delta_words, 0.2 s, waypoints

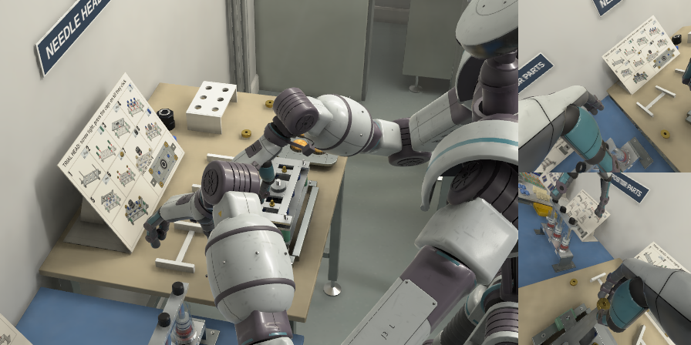R -50 1182 1321, -2 100 0, -96 -2 -27, 20, tips 21 36 153, 34 77 155, 9 76 154. L -171 1085 1075, 0 100 -1, 91 0 -41, 119, tips 22 14 152, 30 -130 153, 6 -130 155. Base. Camera 1349, -2 64 77, 100 3 0

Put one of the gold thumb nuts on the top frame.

R left 2 down 3 away 11 tipaway 0 close 15t502514496i499492498m500496498 L right 0t500500500i500500501m500499500 B500500500
